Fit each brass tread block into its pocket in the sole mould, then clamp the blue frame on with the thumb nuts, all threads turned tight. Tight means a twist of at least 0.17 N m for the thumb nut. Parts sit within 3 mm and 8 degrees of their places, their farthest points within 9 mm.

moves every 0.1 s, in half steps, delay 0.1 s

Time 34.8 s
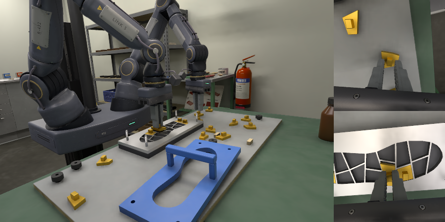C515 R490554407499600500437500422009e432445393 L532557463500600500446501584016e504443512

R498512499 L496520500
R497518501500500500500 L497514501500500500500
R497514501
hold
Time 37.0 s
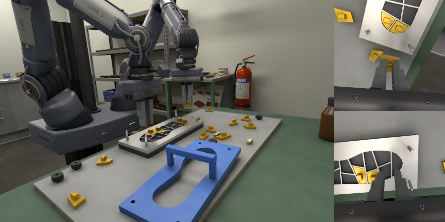C515 R482547388500600500437500423017e420442389 L517544437500600501406500534008e500440502

R436502373e448506465 L427500380497406501500
R438508374 L429508381498406499500
R437516376 L429516381498408499500e476524388
R438524374 L429526381500408500500
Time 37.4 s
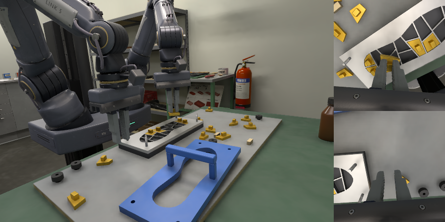C515 R469548362500600501437501422017e409443382 L502545412500600500405500469008e498443481

R438532374498498499500 L434532390499414502500
R444534385 L450534418498436499500
R453530406 L470528453498460499500
R472520443 L488518482497480501500
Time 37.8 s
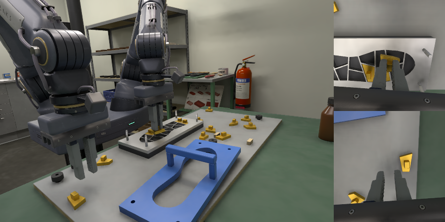C515 R457555337500600501438501422017e405448374 L490552392500600501432501426008e490449459

R486512472 L498512495
R498502495
hold
hold
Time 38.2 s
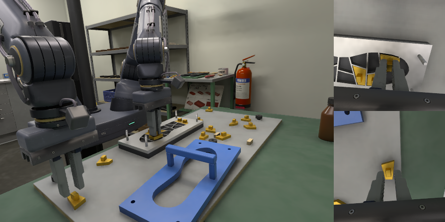C515 R454557331500600500438500422017e405450370 L489554391500600500437500422008e489451455

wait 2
R502498505 L500498504
hold
R502498505
hold
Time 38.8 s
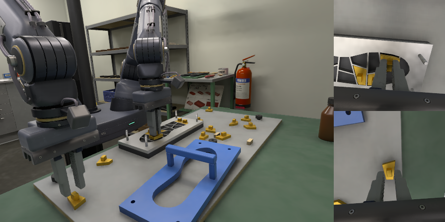C515 R455557332500600500438500422017e405450370 L489554391500600500437500422008e489451456

hold
hold
R499508502 L501500503
R499518502 L502504501
R499520502 L502512501
